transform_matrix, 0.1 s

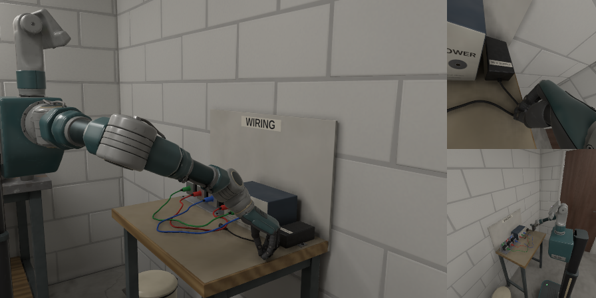R 474 -537 17, 5 5 -100, 71 -71 0, 0, tips 16 39 126, 20 47 124, 5 50 126, -13 45 121, -28 49 109. Base. Camera -242 -1167 459, 66 74 -16, 75 -66 1
matrix: 0.704 0.709 0.052 0.474 0.707 -0.706 0.049 -0.537 0.071 0.003 -0.997 0.017; gripper: 0.000; thumb: 0.016 0.039 0.126; index: 0.020 0.047 0.124; middle: 0.005 0.050 0.126; ring: -0.013 0.045 0.121; little: -0.028 0.049 0.109
base: 0.000 0.000 0.000

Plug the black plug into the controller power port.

matrix: 0.704 0.709 0.051 0.474 0.707 -0.706 0.050 -0.538 0.071 0.001 -0.997 0.017; thumb: 0.017 0.059 0.118; index: 0.020 0.040 0.121; middle: 0.005 0.044 0.123
base: 0.000 0.000 -0.003
